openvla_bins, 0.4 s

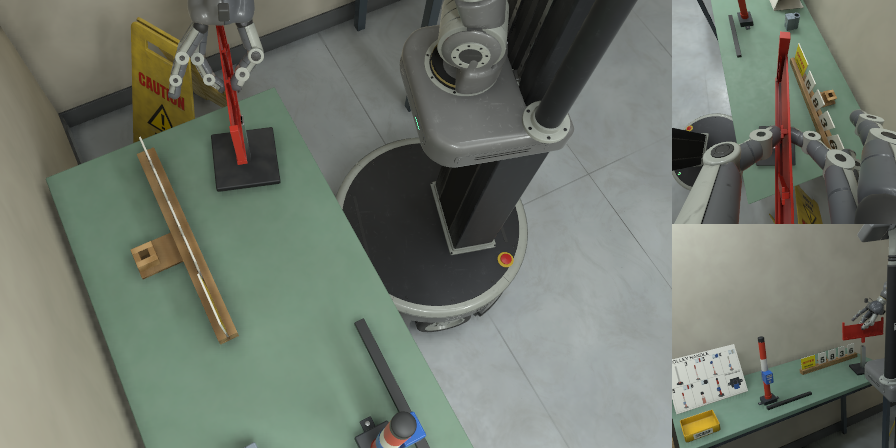R -196 -261 1210, 1 88 48, -99 8 -12, 4, tips 0 -14 175, 30 94 176, 0 13 177, -30 95 176. Base. Camera 1310, 2 -40 -92

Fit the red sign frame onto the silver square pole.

128 130 136 128 128 128 0 128 128 128 128 128 128 128 128 128 128 128 128 128 128 128
